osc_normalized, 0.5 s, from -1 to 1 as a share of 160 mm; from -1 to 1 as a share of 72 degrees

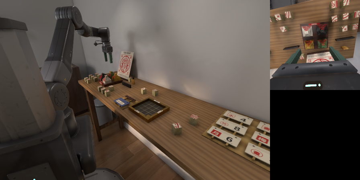R 628 -348 195, 0 0 -100, 98 22 0, 100. Base. Camera -484 -179 396, 86 -31 -41, -36 -93 -6

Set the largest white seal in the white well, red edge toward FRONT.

[0.008, -0.003, 0.005, 0.000, 0.000, 0.000, -0.81, 0.000, 0.000, 0.000]
